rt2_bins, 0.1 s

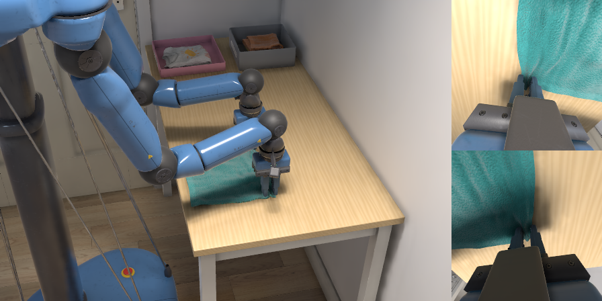R 517 -109 16, 0 0 -100, 100 1 0, 18. L 512 113 15, 1 -1 -100, -100 -1 -1, 15. Base. Camera 149 -1323 1093, 16 79 -60, 98 -20 0

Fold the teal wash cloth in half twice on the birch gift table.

0 128 128 128 128 128 128 214 128 128 128 128 128 128 221 128 128 128
